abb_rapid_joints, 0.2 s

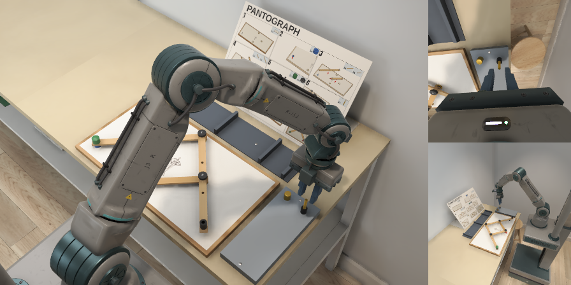R joints -1 39 -29 97 20 55 -34, 540 -182 900, -11 1 -99, -4 -100 0, 24. Torso joints 496. Camera -96 -452 1853, 49 44 -76, 65 -76 -2
MoveAbsJ [-0.9,39.3,-29.4,96.9,19.7,55.3,-33.8], vmax, fine, tool0;
g_MoveTo 23.7;
Set_torso [496.5];

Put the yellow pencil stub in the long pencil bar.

MoveAbsJ [-0.7,39.4,-29.3,96.8,19.6,55.3,-34.3], vmax, fine, tool0;
